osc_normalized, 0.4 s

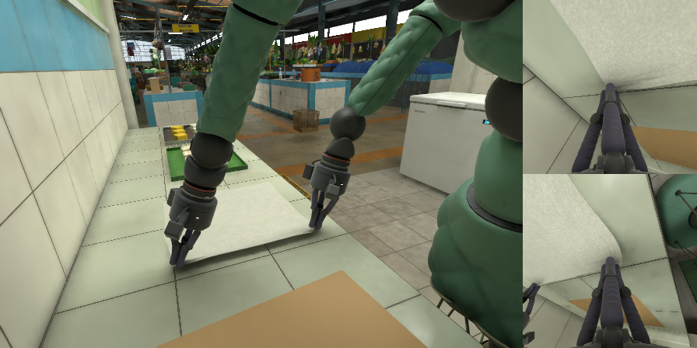R 309 352 830, 0 30 -95, 2 -95 -30, 4. L 303 678 830, -1 39 -92, 2 -92 -39, 3. Camera -190 662 1195, 88 -31 -37, -35 -94 -4

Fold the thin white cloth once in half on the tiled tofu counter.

[-0.355, -0.013, 0.005, 0.000, 0.000, 0.000, 0.99, -0.359, -0.015, -0.001, 0.000, 0.000, 0.000, 1.00]
